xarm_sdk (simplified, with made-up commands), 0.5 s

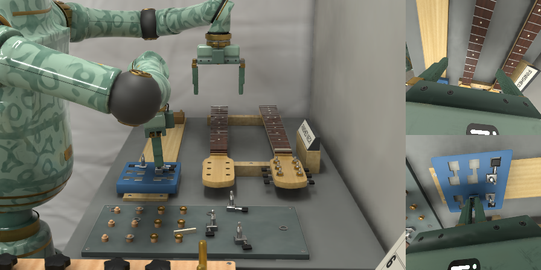R 363 -7 52, 8 1 -100, -14 99 0, 8. L 501 253 163, 0 -1 -100, 100 0 0, 110. Base. Camera 502 -1183 469, -3 96 -29, 100 3 -1
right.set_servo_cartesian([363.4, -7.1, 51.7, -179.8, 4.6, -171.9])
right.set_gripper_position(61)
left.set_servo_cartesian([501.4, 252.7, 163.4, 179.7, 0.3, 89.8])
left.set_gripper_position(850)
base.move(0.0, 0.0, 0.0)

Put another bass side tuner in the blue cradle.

right.set_servo_cartesian([364.3, -7.0, 44.6, -179.8, 4.6, -171.9])
right.set_gripper_position(0)
left.set_servo_cartesian([501.7, 252.4, 163.3, 179.7, 0.3, 89.7])
base.move(0.0, -0.1, 0.0)
